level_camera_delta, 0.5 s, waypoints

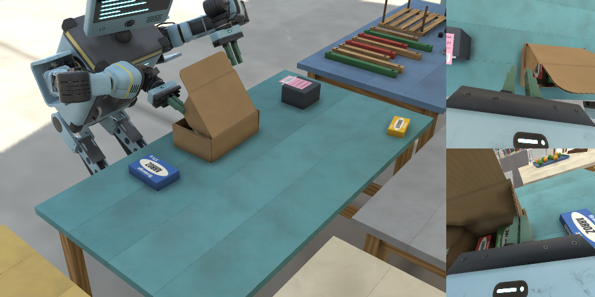R -141 834 1528, 71 27 -66, -69 3 -73, 2. L 43 754 1741, 36 84 -41, -75 0 -66, 18. Base. Camera 990, 0 54 84, 100 1 0

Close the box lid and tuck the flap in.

R501501499500500501498 L482437431518496515500 B500500500
